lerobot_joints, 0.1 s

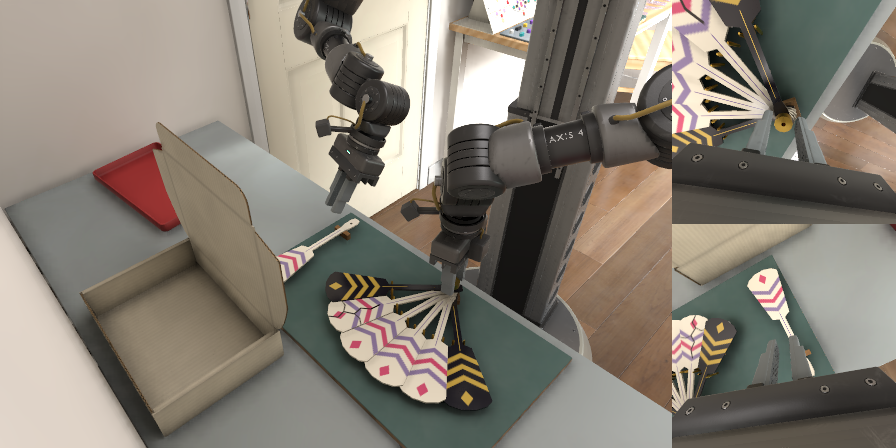R joints 17 33 -60 109 -17 -85 -77, 432 -223 117, 46 -20 -87, -41 -91 0, 16. L joints 49 4 -88 68 -71 -37 -120, 425 33 60, 0 0 -100, -100 -5 0, 31. Torso joints 931. Base. Camera 1000 286 705, -57 -51 -64, -63 77 -5
{"right_j1.pos": 17.3, "right_j2.pos": 33.1, "right_j3.pos": -59.5, "right_j4.pos": 108.8, "right_j5.pos": -17.5, "right_j6.pos": -85.2, "right_j7.pos": -77.0, "right_grip.pos": 14, "left_j1.pos": 49.5, "left_j2.pos": 3.6, "left_j3.pos": -88.1, "left_j4.pos": 67.5, "left_j5.pos": -70.9, "left_j6.pos": -36.6, "left_j7.pos": -120.2, "left_grip.pos": 28, "t1.pos": 930.6, "forward.pos": 0.0, "left.pos": 0.0, "turn_left.pos": 0.0}

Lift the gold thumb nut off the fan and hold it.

{"right_j1.pos": 17.3, "right_j2.pos": 33.1, "right_j3.pos": -59.5, "right_j4.pos": 108.8, "right_j5.pos": -17.5, "right_j6.pos": -85.2, "right_j7.pos": -77.0, "right_grip.pos": 14, "left_j1.pos": 53.2, "left_j2.pos": 3.2, "left_j3.pos": -95.6, "left_j4.pos": 69.0, "left_j5.pos": -67.9, "left_j6.pos": -31.4, "left_j7.pos": -143.8, "left_grip.pos": 28, "t1.pos": 930.5, "forward.pos": 0.0, "left.pos": 0.0, "turn_left.pos": 0.0}
